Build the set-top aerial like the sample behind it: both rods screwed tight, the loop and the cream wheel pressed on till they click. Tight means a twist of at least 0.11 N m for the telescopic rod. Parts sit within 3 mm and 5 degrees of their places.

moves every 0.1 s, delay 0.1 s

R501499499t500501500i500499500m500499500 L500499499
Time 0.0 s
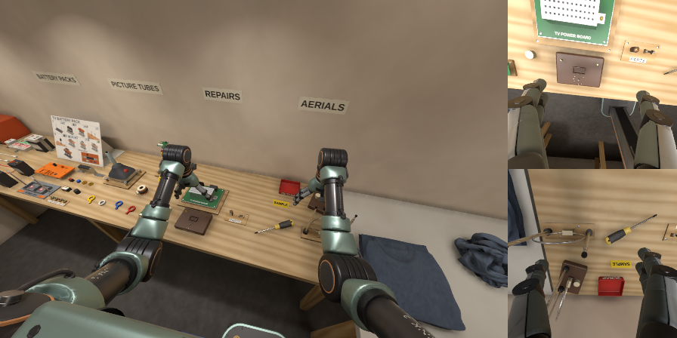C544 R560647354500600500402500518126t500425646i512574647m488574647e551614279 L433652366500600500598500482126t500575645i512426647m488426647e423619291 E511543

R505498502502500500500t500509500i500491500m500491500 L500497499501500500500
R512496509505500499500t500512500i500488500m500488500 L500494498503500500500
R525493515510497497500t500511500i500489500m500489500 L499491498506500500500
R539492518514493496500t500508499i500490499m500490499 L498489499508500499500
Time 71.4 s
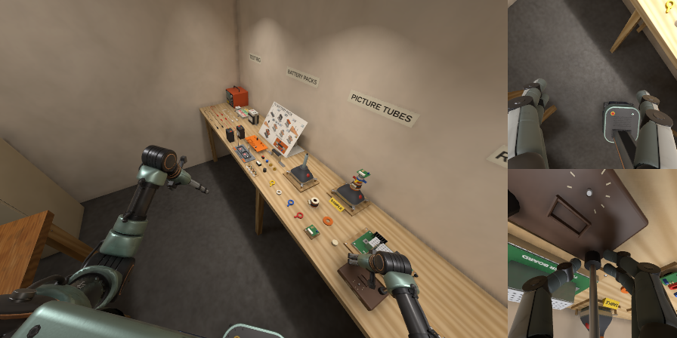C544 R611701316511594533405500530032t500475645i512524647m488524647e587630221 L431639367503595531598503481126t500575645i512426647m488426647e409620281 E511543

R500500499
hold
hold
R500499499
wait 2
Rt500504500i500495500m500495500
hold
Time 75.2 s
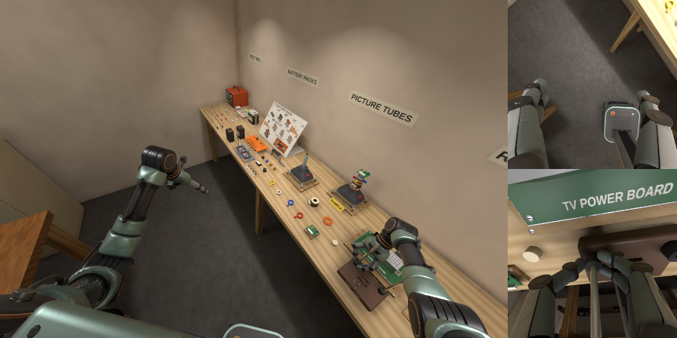C544 R612701317467594493521500402016t500482645i512515646m488516646e596620253 L431639367503595531598503481126t500575645i512426647m488426647e408620281 E511543

R499500498500531500500
hold
R499499499501504500500
hold
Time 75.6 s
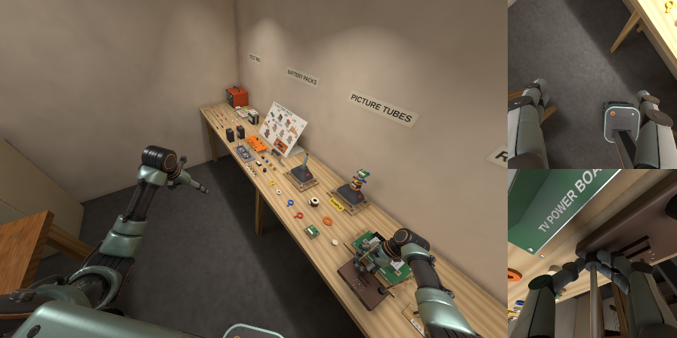C544 R612701317466594505485500401016t500482645i512515646m488516646e597622246 L431639367503595531598503481126t500575645i512426647m488426647e408620282 E511543

hold
R499499500500500500500
Rt500511496i500493498m500490496
hold
R499500500500499500500t500506498i500496499m500494498
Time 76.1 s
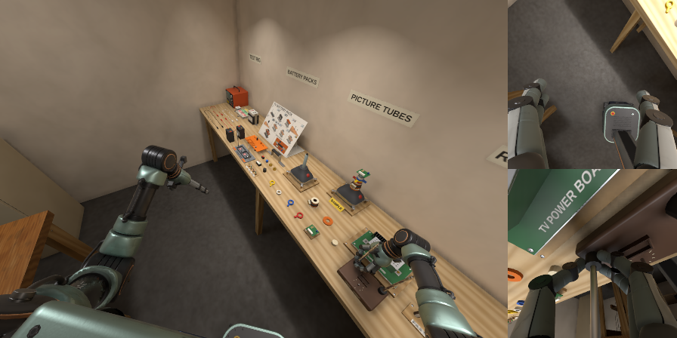C544 R612701317466594505485500401016t500482645i512515646m488516646e597622246 L431639367503595531598503481126t500575645i512426647m488426647e408620281 E511543

R499500500500498500500t500501500i500499500m500499500
R499499500500493500500t500499500i500501500m500501500
R499499500500484500500t500497500i500502500m500502500
R499500501500470500500t500496500i500503500m500503500
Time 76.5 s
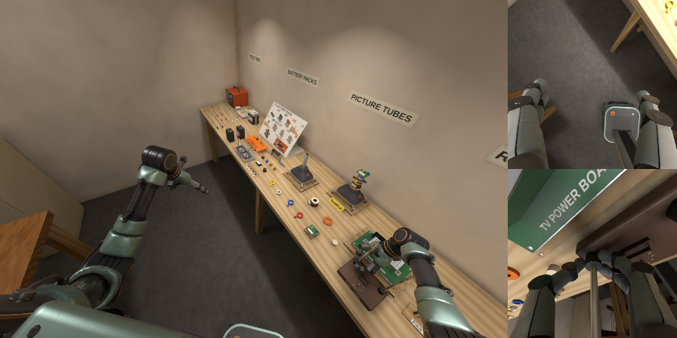C544 R612701317466594501496500400020t500480645i512517646m488518647e596621249 L431639367503595531598503481126t500575645i512426647m488426647e409620282 E511543

R499499502500456500500t500495500i500506500m500506500
R498498502500447500500i500507500
R497498502500443500500i500505500
R496498501500441500500
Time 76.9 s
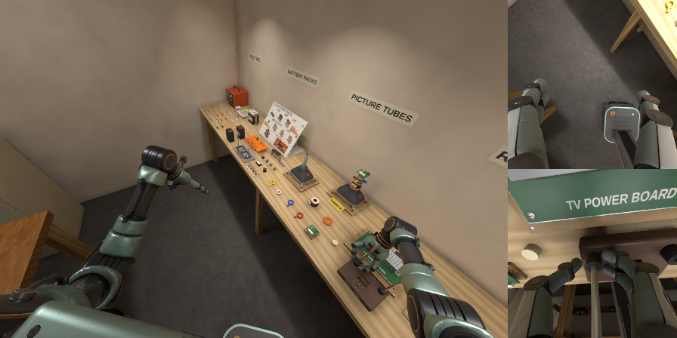C544 R611701317473594479561500421030t500476645i512523646m488523647e592615264 L431639367503595531598503481126t500575645i512426647m488426647e408620281 E511543

R497498500500442499500
R497498498500443499500
R497498498500442500500t500499500
R497499497500441500500
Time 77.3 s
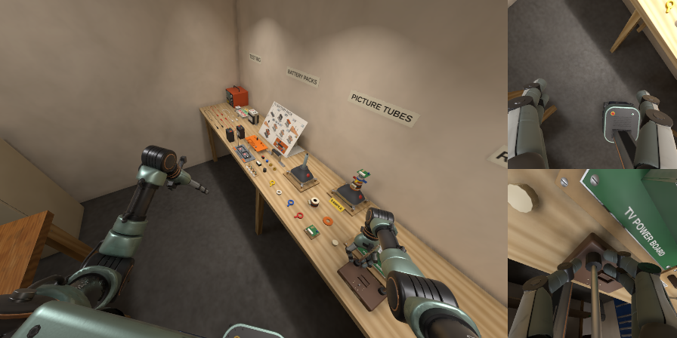C544 R611701317497594466600500492031t500475645i512524646m488524647e584617268 L431639367503595531598503481126t500575645i512426647m488426647e408620281 E511543

R497499497500442500500
R497499496500442500500
R498499497500443500500
R499499496500444500500
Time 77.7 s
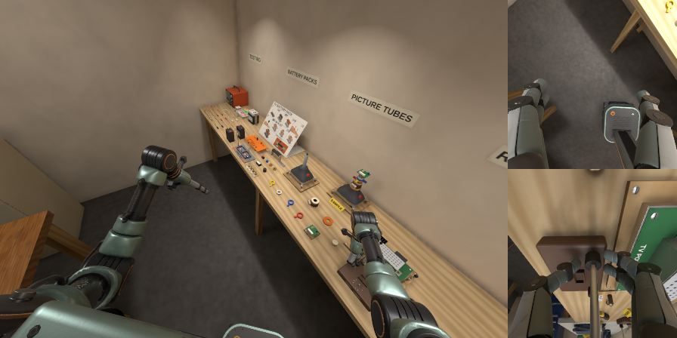C544 R611701317523594476573500568032t500475645i512524646m488524647e576627256 L431639367503595531598503481126t500575645i512426647m488426647e409620281 E511543

R499499496500443500500
R500499495499441500500
R501499496499443499500
R502500496500444500500
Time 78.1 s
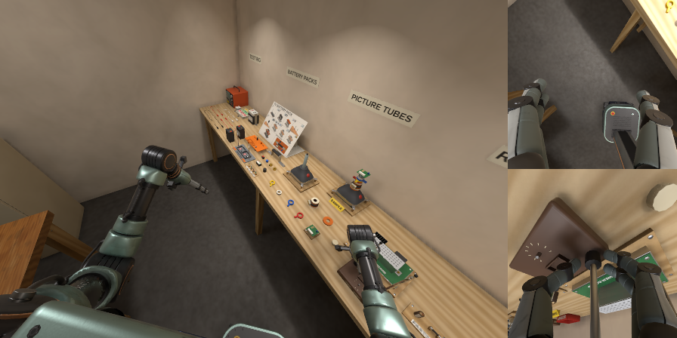C544 R610700316534594500500500600032t500475645i512524646m488524647e573633240 L431639367503595531598503481126t500575645i512426647m488426647e409620281 E511543

R503500497500443500500
R503500497500446500500
R502499498500456500500
R501499498500470500500
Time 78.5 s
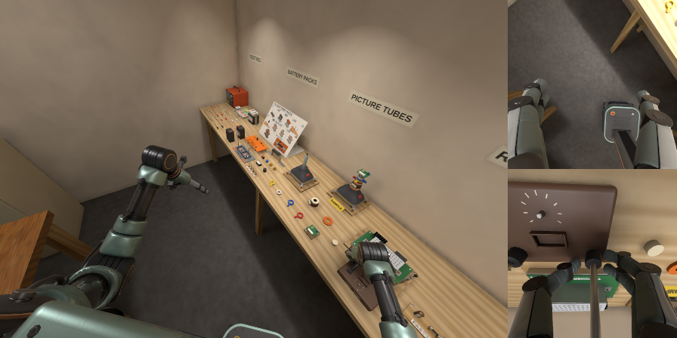C544 R611701316526594523433500574032t500475645i512524646m488524647e579633226 L431639367503595531598503481126t500575645i512426647m488426647e409620282 E511543

R501499499500485500500
hold
hold
hold
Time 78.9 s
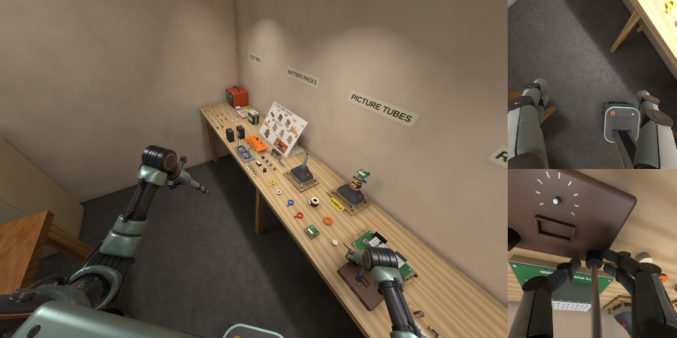C544 R611701316522594526424500565032t500475645i512524646m488524647e581632224 L431639367503595531598503481126t500575645i512426647m488426647e409620281 E511543

Rt500504500i500495500m500495500
hold
Rt500504500m500495500
Rt500504500i500495500m500495500
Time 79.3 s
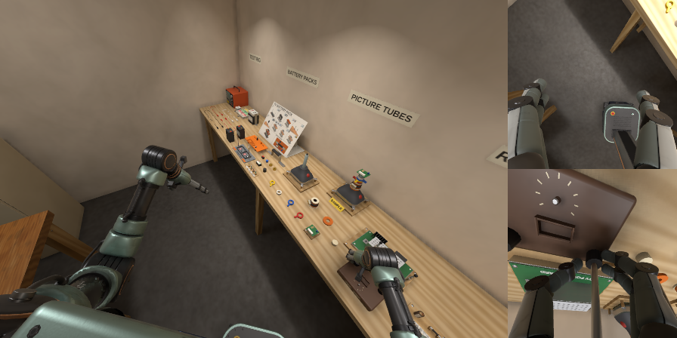C544 R611701316522594526424500565024t500478645i512520646m488519647e581632224 L431639367503595531598503481126t500575645i512426647m488426647e409620281 E511543

Rt500504500
Rt500502499i500498499m500498499
R500499499t500509496i500493497m500493497
Rt500511496i500491497m500492497
R500499499500506500500t500512495i500490496m500491496
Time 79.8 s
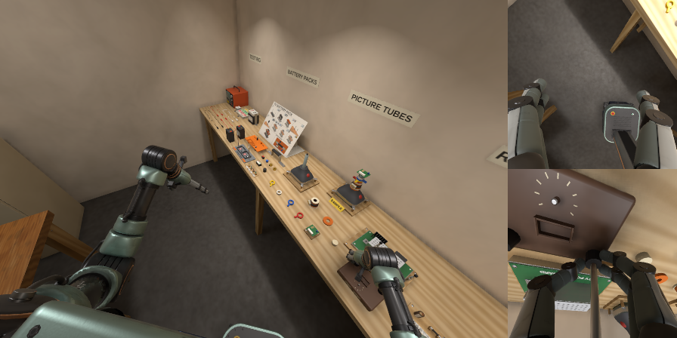C544 R611701316522594526424500565017t500483644i512518646m488516646e581632224 L431639367503595531598503481126t500575645i512426647m488426647e409620281 E511543

R499499500500517500500t500514495i500488496m500489496
R498499500500531500500
R497499501500546500500t500515494i500486495m500488496
R497499502500555500500
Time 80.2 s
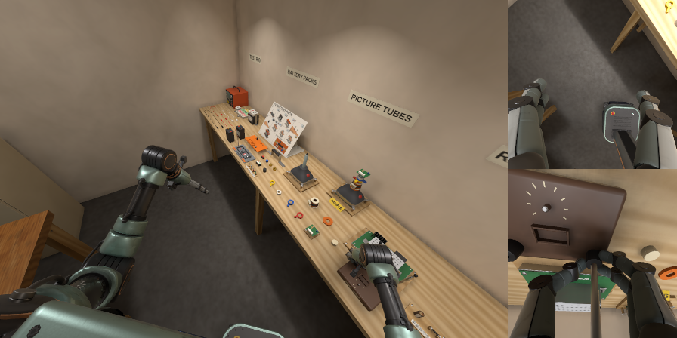C544 R611701316529594518448500585015t500484644i512517646m488515645e575633231 L431639367503595531598503481126t500575645i512426647m488426647e409620282 E511543

R498499502500558500500t500516493i500485495m500487495
R498499502501558500500t500518492m500487495
R499499503501557500500t500517492
R499499503500558500500t500516493i500487495m500488496
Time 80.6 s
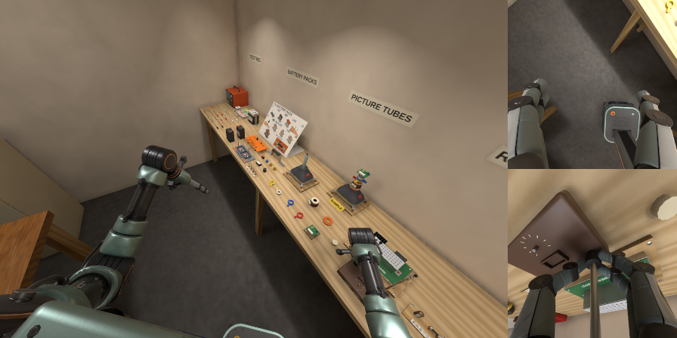C544 R611701316533594491526500597015t500483644i512516646m488514646e573631247 L431639367503595531598503481126t500575645i512426647m488426647e409620281 E511543

R500499503500558500500
R501499503500559500500t500514494i500488496m500490496
R502498503501558500500i500489496
R502498502501559500500t500513494
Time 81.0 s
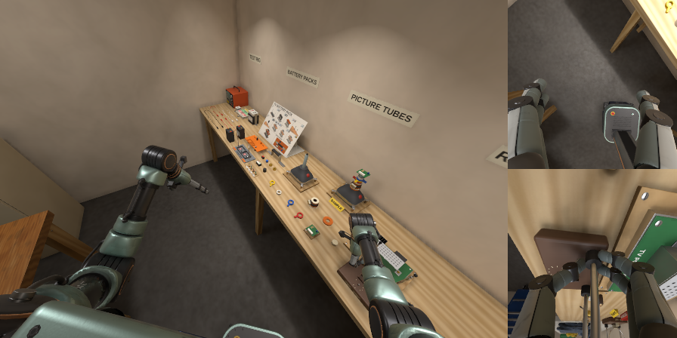C544 R611701317516594469589500546015t500483644i512516646m488514646e579622263 L431639367503595531598503481126t500575645i512426647m488426647e409620281 E511543

R503499501501558500500t500513495m500491496
R503499501501558500500i500490496
R503499500501557500500
R504499500501559500500
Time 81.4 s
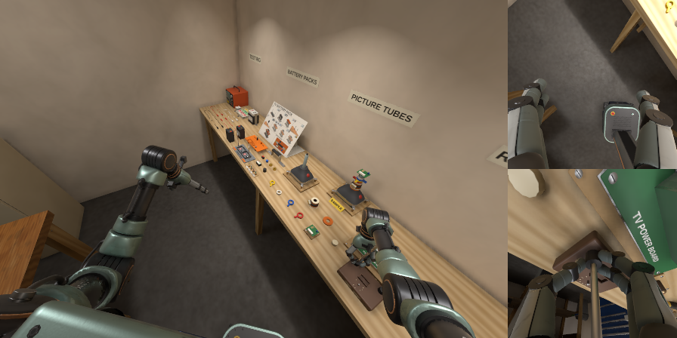C544 R611701317489594467594499467015t500483644i512516646m488515646e588615269 L431639367503595531598503481126t500575645i512426647m488426647e409620281 E511543

R504499499501559500500i500489496m500490496
R504499498501558500500
R503499497501559500500
R503499497501554500500
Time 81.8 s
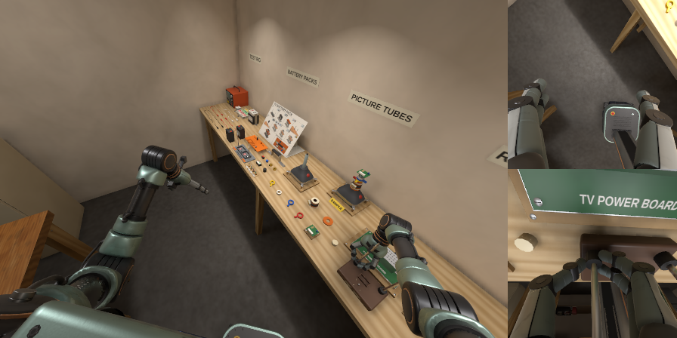C544 R611701317469594486540499408015t500484644i512517646m488515646e595619257 L431639367503595531598503481126t500575645i512426647m488426647e409620281 E511543

R502499497501544500500
R502499497501530500500
R501499498500515501500
hold
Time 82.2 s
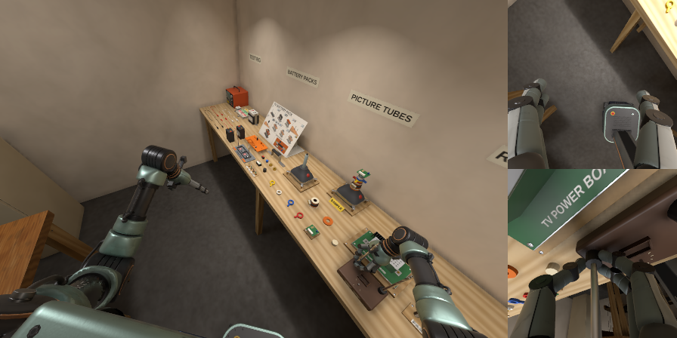C544 R612701317467594505486500401015t500483644i512517646m488515646e597622246 L431639367503595531598503481126t500575645i512426647m488426647e409620281 E511543

R501499499500500500500
hold
hold
R501499499500499500500t500507497i500494498m500495498
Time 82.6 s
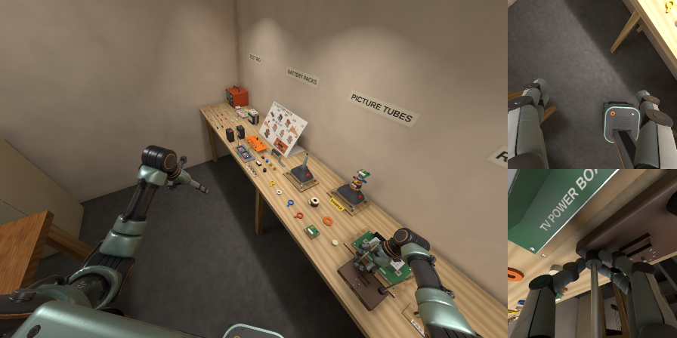C544 R612701317466594505485500401015t500483644i512517646m488515646e597622246 L431639367503595531598503481126t500575645i512426647m488426647e409620281 E511543

R501499499500496500500t500501500i500499500m500499500
R500499499500487500500t500499500i500501500m500501500
R500499499500476500500t500497500i500502500m500502500
R499499500500461500500t500497500i500504500m500504500
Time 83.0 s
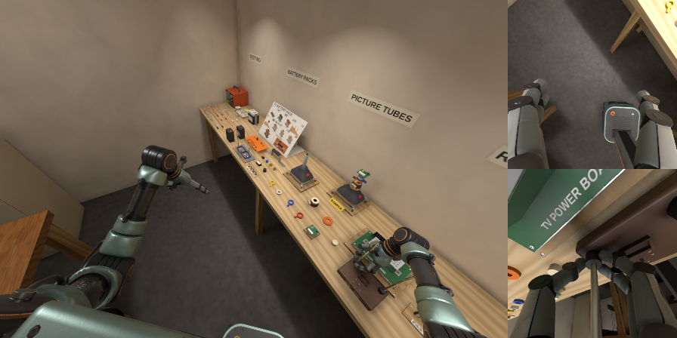C544 R612701317466594501496500400019t500481645i512518646m488516646e596621251 L431639367503595531598503481126t500575645i512426647m488426647e409620281 E511543

R498499501500449500500t500495500i500505500m500506500
R497499501500443500500t500495500m500506500
R497498500500442499500i500503500
R497498500500441499500
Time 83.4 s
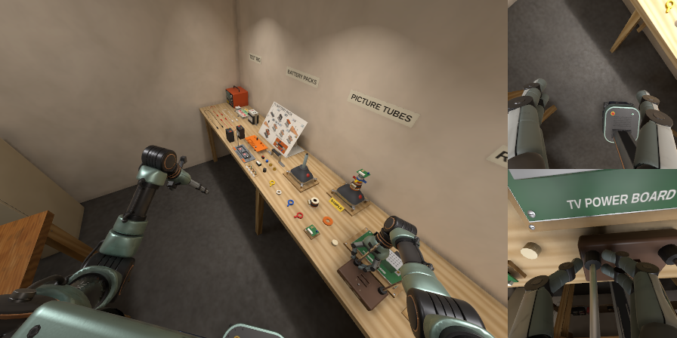C544 R611701317473594479562500422029t500476645i512523646m488522646e591615265 L431639367503595531598503481126t500575645i512426647m488426647e408620281 E511543

R497498499500442500500
R497498498500442500500
R497498498500442500500
R497499497500443500500
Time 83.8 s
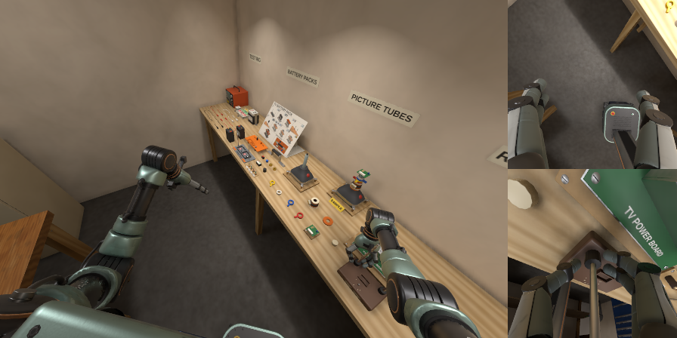C544 R611701317498594466600500493032t500475645i512524646m488523646e583619266 L431639367503595531598503481126t500575645i512426647m488426647e408620281 E511543

R498499497500442500500
R498499496500442499500
R498499497500443499500
R499500496499442500500
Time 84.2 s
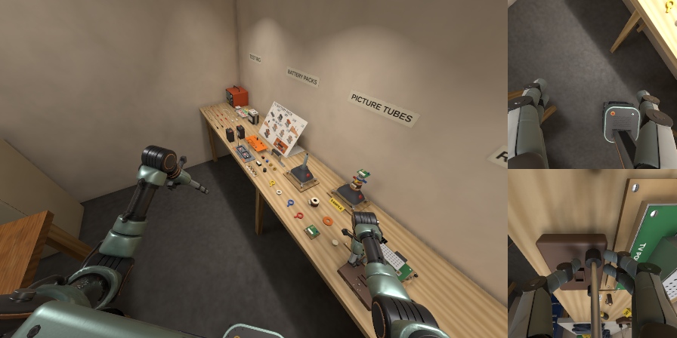C544 R611700316524594476573499569032t500475645i512524646m488523646e575628254 L431639367503595531598503481126t500575645i512426647m488426647e409620281 E511543

R500500496499441500500
R501499495499443500500
R502499495500443500500
R502500496500441500500
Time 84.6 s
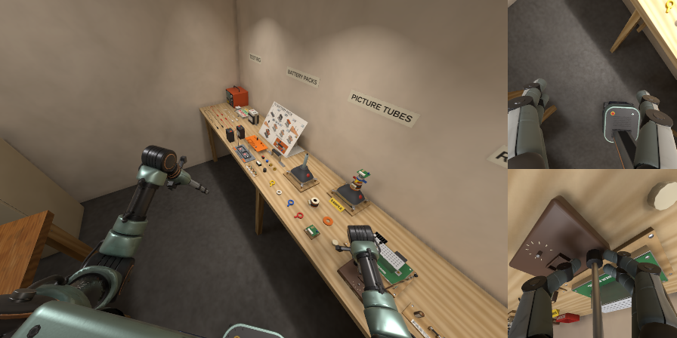C544 R611700316534594501498500600032t500475645i512524646m488523646e574633236 L431639367503595531598503481126t500575645i512426647m488426647e409620281 E511543

R502500497500445500500
R502499498500453500500
R502499499500464500500
R501499499500480500500
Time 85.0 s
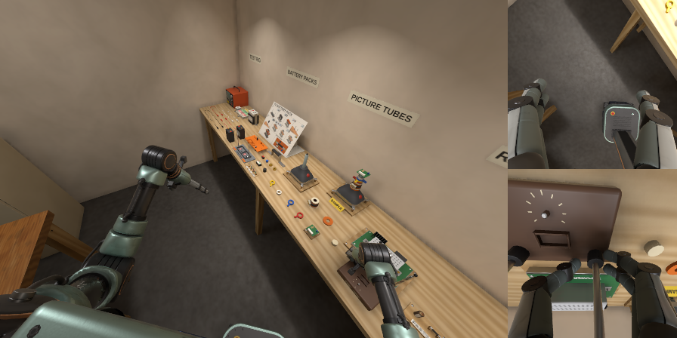C544 R611700316525594524432500574032t500475645i512524646m488523646e580633225 L431639367503595531598503481126t500575645i512426647m488426647e409620282 E511543

R501500499500492500500
hold
R500499499
Rt500503500i500496500m500497500
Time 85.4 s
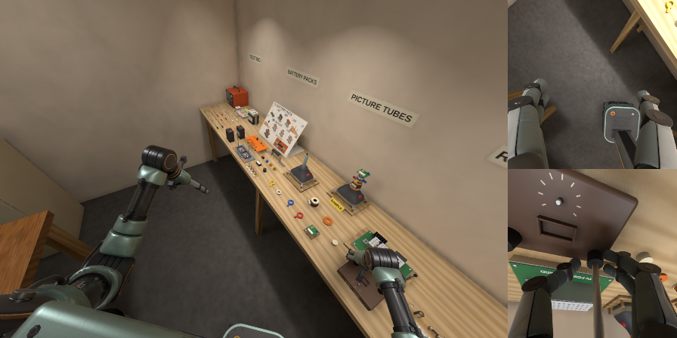C544 R612700316522594527424500565032t500475645i512524646m488523646e581632224 L431639367503595531598503481126t500575645i512426647m488426647e409620281 E511543

Rm500496500
Rt500504500i500496500
Rt500503500i500496500m500496500
Rt500503500i500495500m500496500
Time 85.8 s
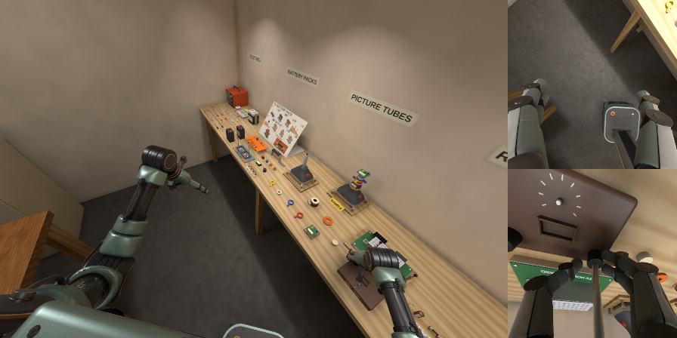C544 R612700316522594527424500565025t500478645i512520646m488520646e581632224 L431639367503595531598503481126t500575645i512426647m488426647e409620281 E511543

Rt500503500i500501500m500499500
Rt500503501i500501500m500501500
Rt500506498i500494498m500495498
Rt500515493i500485495m500486495
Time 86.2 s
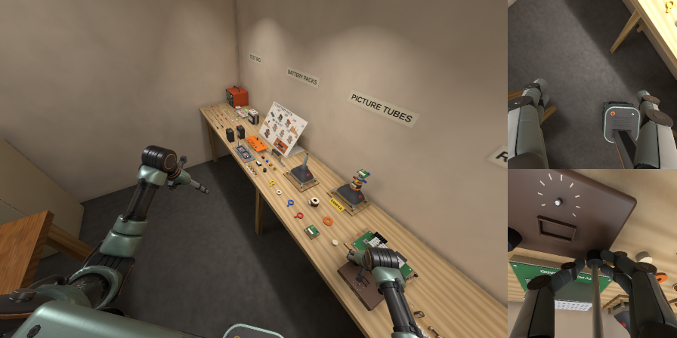C544 R612700316522594526424500565021t500482645i512520647m488520646e581632224 L431639367503595531598503481126t500575645i512426647m488426647e409620281 E511543

Rt500523488i500478491m500479492
R500499499500502499500t500517492i500482493m500483494
R500499499500513500500t500518492i500482493m500483494
R499499499500526500500t500517492
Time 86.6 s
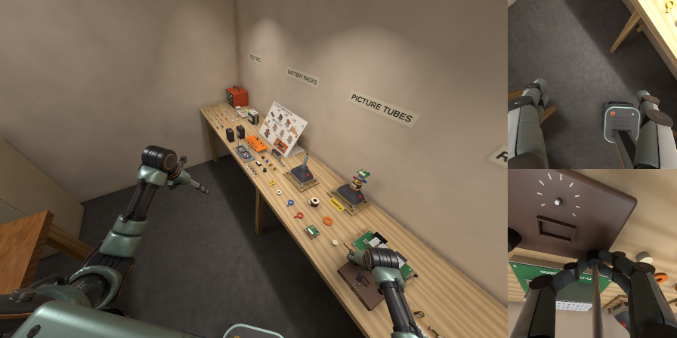C544 R612700316524594526426500567014t500485643i512517646m488517646e580633224 L431639367503595531598503481126t500575645i512426647m488426647e409620281 E511543

R498499500500540500500i500483494m500484494
R498499501500551500500i500484494
R498499501500558500500t500516493m500485494
R499499502500558500500t500515493
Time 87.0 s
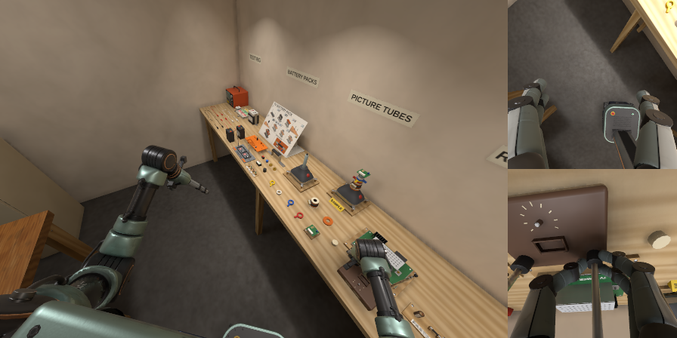C544 R611700316533594508478500598014t500485643i512517646m488516646e573633237 L431639367503595531598503481126t500575645i512426647m488426647e409620281 E511543

R500499502501557500500t500515494i500485495m500486495
R500499502501558500500
R501499501501558500500t500515494i500486495m500487495
R502499501500557500500t500514494
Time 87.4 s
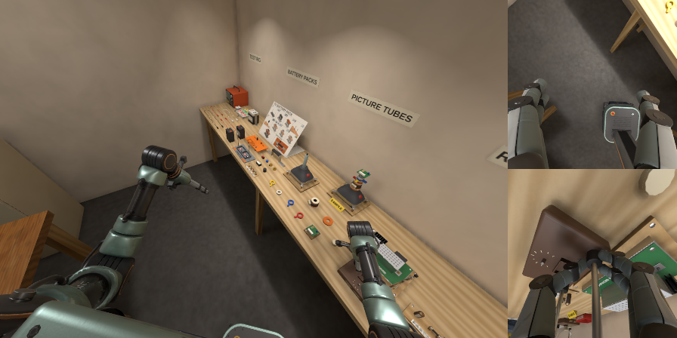C544 R611700317528594481557500583015t500484644i512516646m488516646e575628254 L431639367503595531598503481126t500575645i512426647m488426647e409620281 E511543

R502499501500557500500t500513494i500487495m500488496
R503499500501557500500t500512495i500488496m500489496
R503499499501558500500
R503499499501559500500
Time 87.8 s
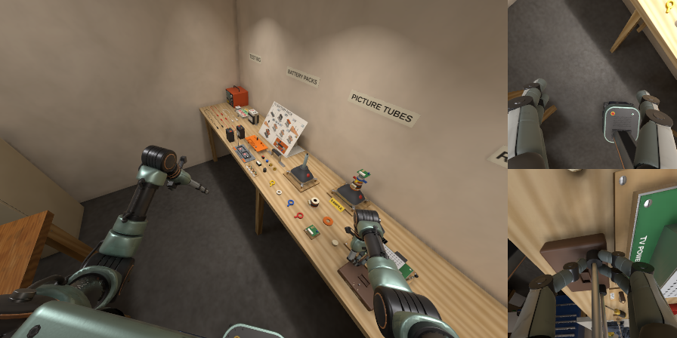C544 R611700317506594467599500516015t500484644i512516646m488516646e583619266 L431639367503595531598503481126t500575645i512426647m488426647e409620281 E511543

R504499498500558500500t500512495m500490496
R503499497501557500500i500489496
R503499496501559500500
R503499496501558500500
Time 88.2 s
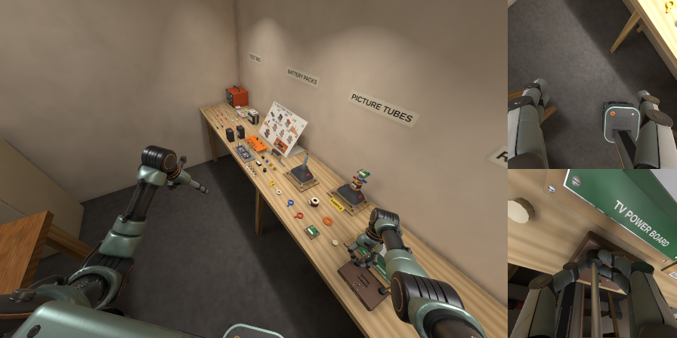C544 R611700317479594473578500438015t500484644i512516646m488516646e591616265 L431639366503595531598503481126t500575645i512426647m488426647e408620281 E511543

R502500495500558500500
R502500495500556500500
R501499495501548500500
R500499496501535500500
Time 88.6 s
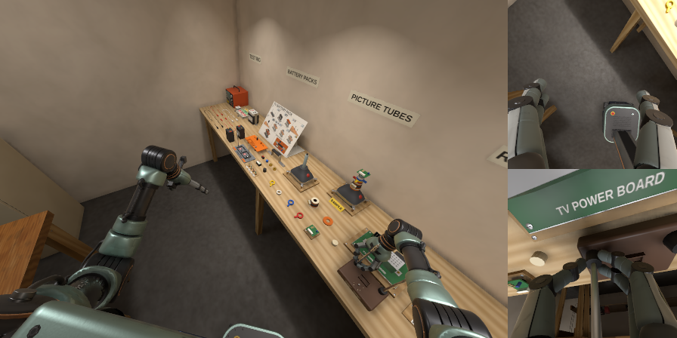C544 R612700317466594497509500400015t500483644i512516646m488516646e596621250 L431639367503595531598503481126t500575645i512426647m488426647e408620281 E511543

R500499497500519500500
R499499499500507500500
hold
R499499499
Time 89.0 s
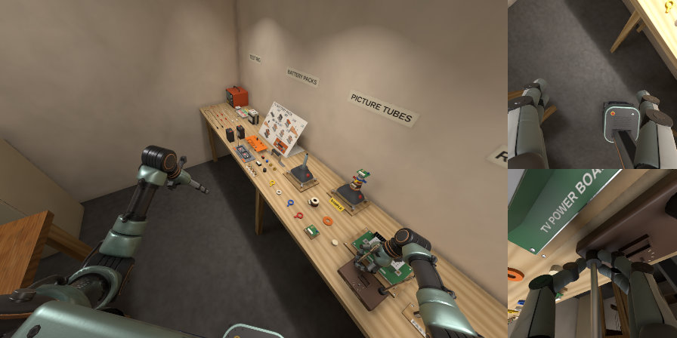C544 R612700317466594505484500401015t500484644i512516646m488516645e597622246 L431639367503595531598503481126t500575645i512426647m488426647e408620281 E511543

Rt500509496i500492497m500493498
R500499499501499500500t500503499i500497499m500498499
R500499499500496500500t500499500i500501500m500501500
R499499500500487500500t500498500i500502500m500502500
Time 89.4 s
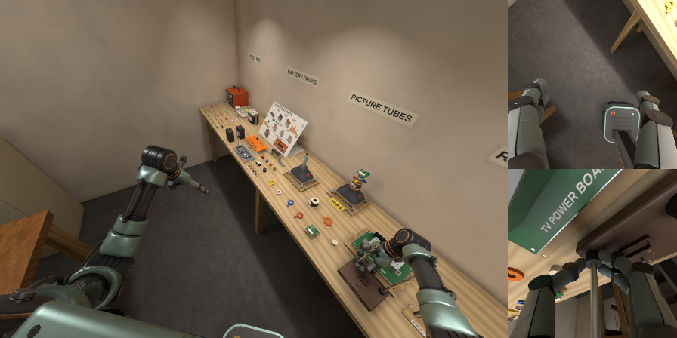C544 R612700317466594505487500401017t500482644i512517646m488517646e597622246 L431639367503595531598503481126t500575645i512426647m488426647e408620281 E511543

R499499501500476500500t500497500i500503500m500503500
R498500502500461500500t500496500i500504500m500504500
R497499502500449499500t500495500i500505500m500505500
R497498501500445499500t500496501
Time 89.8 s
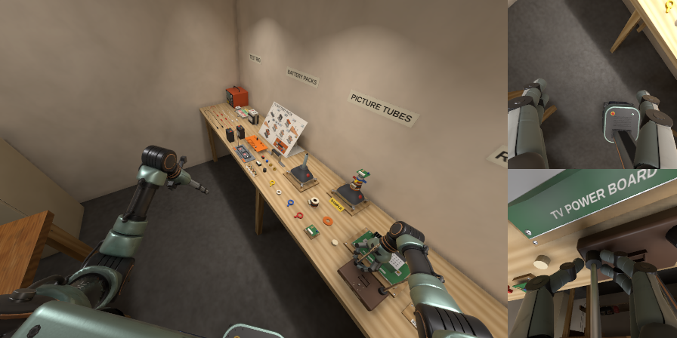C544 R612701317468594488536500407026t500478645i512521646m488521646e594618258 L431639367503595531598503481126t500575645i512426647m488426647e408620281 E511543

R496498501500442500500i500503500m500503501
R496498500500442500500
R496498499500442500500
R497499498500442499500
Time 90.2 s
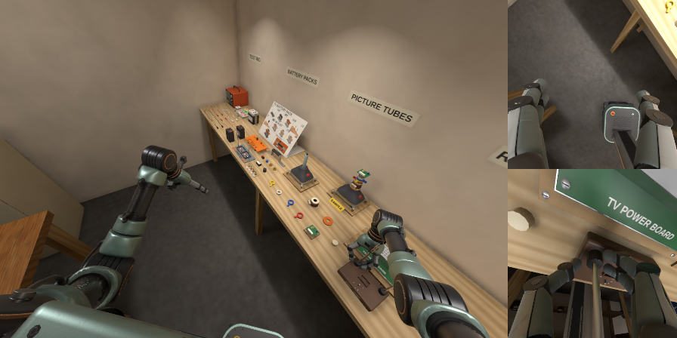C544 R611700317487594469593500464031t500475645i512524646m488524647e588616268 L431639367503595531598503481126t500575645i512426647m488426647e408620281 E511543

R497499498500442499500
R496500497500442500500
R497499497500443500500
R498499496500443500500
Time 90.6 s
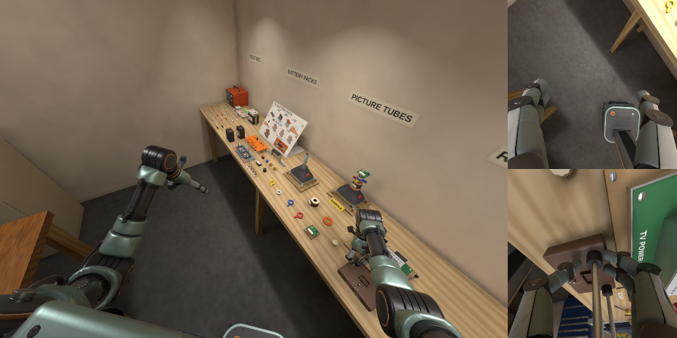C544 R611701317515594470590500543031t500475645i512524646m488524647e579623261 L431639367503595531598503481126t500575645i512426647m488426647e409620281 E511543

R499499496500442499500
R499500496499441499500
R500500496499441499500
R501500496499442500500
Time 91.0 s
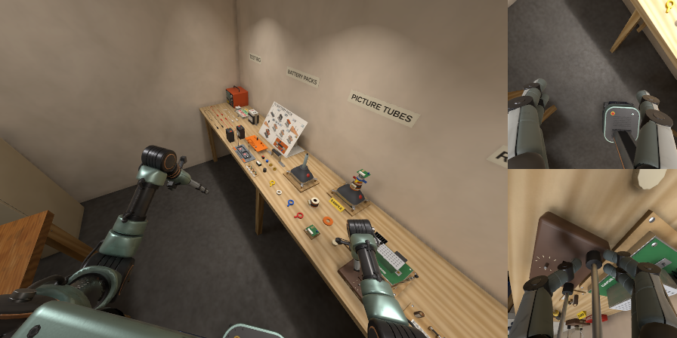C544 R611700316533594491529499596031t500475645i512524646m488524647e573631245 L431639367503595531598503481126t500575645i512426647m488426647e409620281 E511543

R502500496500442500500
R502500496500442500500
R502500496500444500500
R502499497500452500500
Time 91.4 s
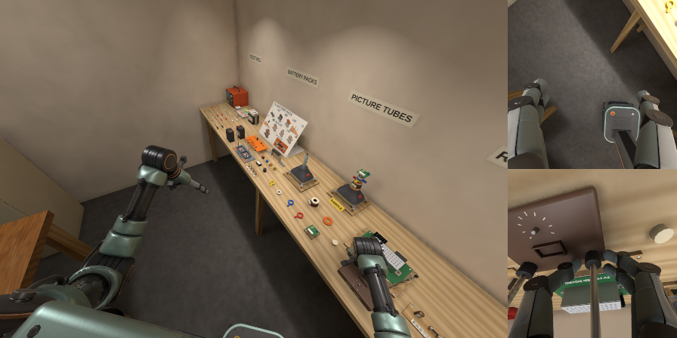C544 R611701316530594518451499587031t500475645i512524646m488524647e576633229 L431639367503595531598503481126t500575645i512426647m488426647e409620281 E511543

R502499498500463500500
R501499499500480500500
R501500500500493500500
hold
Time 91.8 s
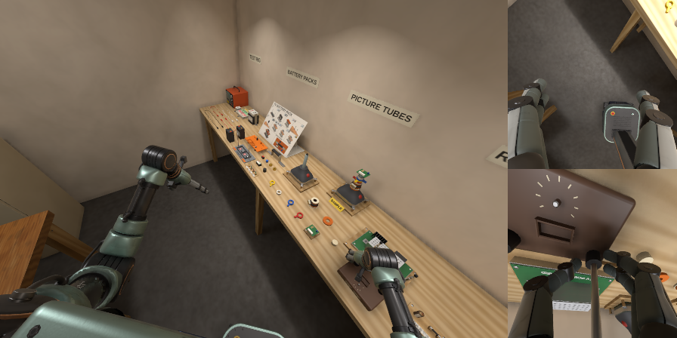C544 R611701316522594527424499565031t500475645i512524646m488524647e581632224 L431639367503595531598503481126t500575645i512426647m488426647e409620282 E511543

R500499499
Rt500504500i500496500m500495500
Rt500505500i500495500
Rt500505500m500495500
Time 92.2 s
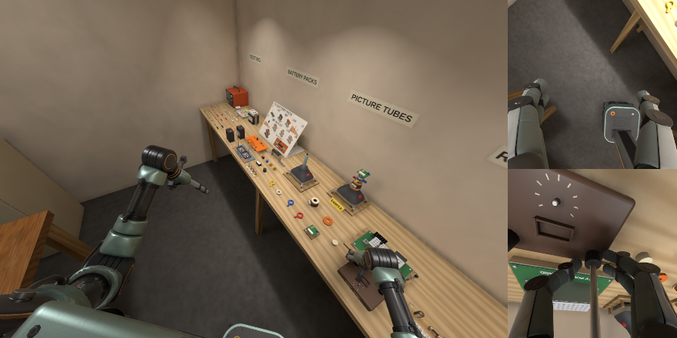C544 R611701316522594527424499565025t500478645i512521647m488521647e581632224 L431639367503595531598503481126t500575645i512426647m488426647e409620281 E511543

Rt500505500i500495500m500495500
Rt500504499i500497499m500496499
Rt500512495i500491497m500490496
R499499499500502500500t500513495i500491497m500490496
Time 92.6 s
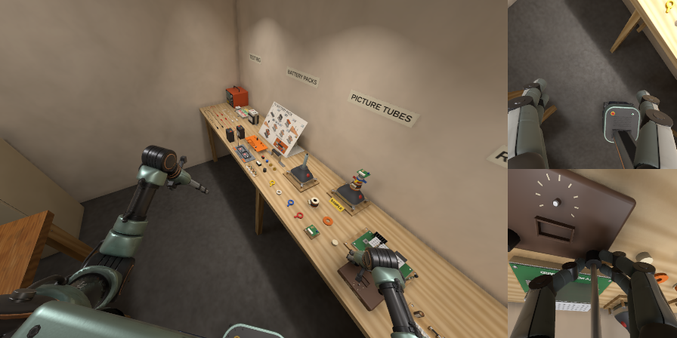C544 R611701316522594527424500565017t500482645i512517646m488517646e581632224 L431639367503595531598503481126t500575645i512426647m488426647e409620281 E511543

R499499500500512500500i500491497
R498499500500526500500t500513495i500491497m500490497
R497499501500541500500
R497499501500551500500t500510496i500493498m500491497
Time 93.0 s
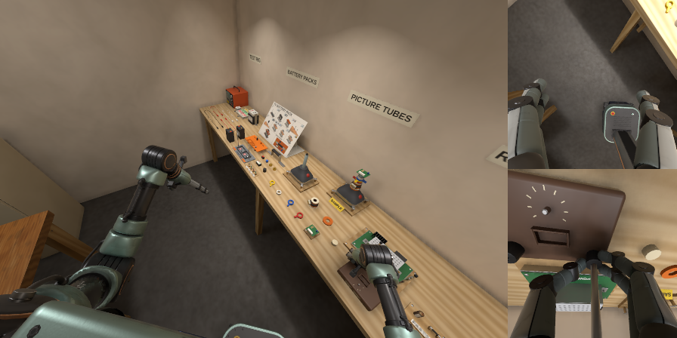C544 R611701316530594518450500586015t500484645i512516646m488516646e576633229 L431639367503595531598503481126t500575645i512426647m488426647e409620282 E511543

R498499502500557500500t500511496i500492498m500490497
R498499502500559500500t500512495i500491497m500489496
R499499502501558500500
R499499502501558500500i500492497m500490496
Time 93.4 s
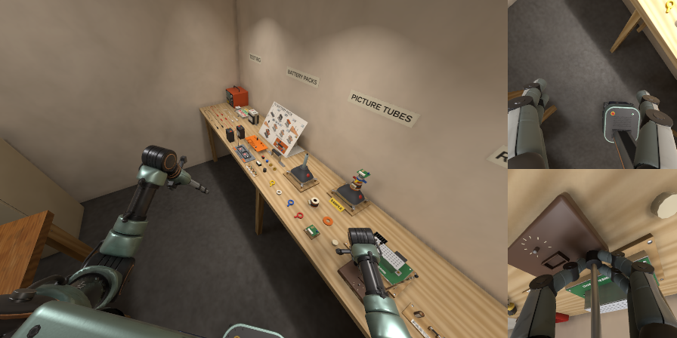C544 R611701316533594491528499596015t500483645i512516646m488516646e573631245 L431639367503595531598503481126t500575645i512426647m488426647e409620281 E511543

R500499502500558500500t500511496i500493498m500491497
R501499502500558500500t500509497i500494498m500492497
R501499501501558500500t500510496i500493497m500491497
R502499501501557500500
